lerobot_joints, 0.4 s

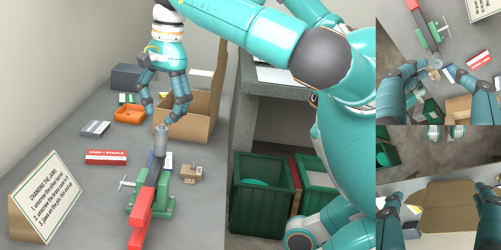R joints 152 63 -74 113 129 -99 -2, 364 -76 279, 0 0 -100, 0 100 0, 126, tips 0 -75 146, 12 74 147, -12 74 147. L joints 130 101 -82 100 108 -100 -172, 478 410 184, 0 0 -100, 94 -35 0, 38, tips 0 28 145, 12 -27 147, -12 -27 147. Torso joints 319. Base. Camera 261 1222 480, 18 -92 -35, -97 -23 10
{"right_j1.pos": 152.5, "right_j2.pos": 62.6, "right_j3.pos": -74.3, "right_j4.pos": 112.8, "right_j5.pos": 129.2, "right_j6.pos": -99.0, "right_j7.pos": -1.7, "right_grip.pos": 100, "right_thumb_x.pos": 0.0, "right_thumb_y.pos": -74.9, "right_thumb_z.pos": 145.6, "right_index_x.pos": 11.5, "right_index_y.pos": 73.6, "right_index_z.pos": 146.7, "right_middle_x.pos": -11.5, "right_middle_y.pos": 73.6, "right_middle_z.pos": 146.7, "left_j1.pos": 130.0, "left_j2.pos": 101.5, "left_j3.pos": -81.9, "left_j4.pos": 99.8, "left_j5.pos": 107.8, "left_j6.pos": -100.3, "left_j7.pos": -171.8, "left_grip.pos": 30, "left_thumb_x.pos": 0.0, "left_thumb_y.pos": 28.4, "left_thumb_z.pos": 145.3, "left_index_x.pos": 11.5, "left_index_y.pos": -26.7, "left_index_z.pos": 147.0, "left_middle_x.pos": -11.5, "left_middle_y.pos": -26.7, "left_middle_z.pos": 147.0, "t1.pos": 319.2, "forward.pos": 0.0, "left.pos": 0.0, "turn_left.pos": 0.0}

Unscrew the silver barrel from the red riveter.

{"right_j1.pos": 152.5, "right_j2.pos": 62.6, "right_j3.pos": -74.3, "right_j4.pos": 112.8, "right_j5.pos": 129.3, "right_j6.pos": -99.0, "right_j7.pos": -1.7, "right_grip.pos": 100, "right_thumb_x.pos": 0.0, "right_thumb_y.pos": -74.9, "right_thumb_z.pos": 145.6, "right_index_x.pos": 11.5, "right_index_y.pos": 73.6, "right_index_z.pos": 146.8, "right_middle_x.pos": -11.5, "right_middle_y.pos": 73.6, "right_middle_z.pos": 146.8, "left_j1.pos": 126.0, "left_j2.pos": 102.8, "left_j3.pos": -83.0, "left_j4.pos": 103.8, "left_j5.pos": 106.3, "left_j6.pos": -94.7, "left_j7.pos": -170.7, "left_grip.pos": 28, "left_thumb_x.pos": 0.0, "left_thumb_y.pos": 25.4, "left_thumb_z.pos": 145.3, "left_index_x.pos": 11.5, "left_index_y.pos": -23.7, "left_index_z.pos": 147.0, "left_middle_x.pos": -11.5, "left_middle_y.pos": -23.7, "left_middle_z.pos": 147.0, "t1.pos": 319.2, "forward.pos": 0.0, "left.pos": 0.0, "turn_left.pos": 0.0}
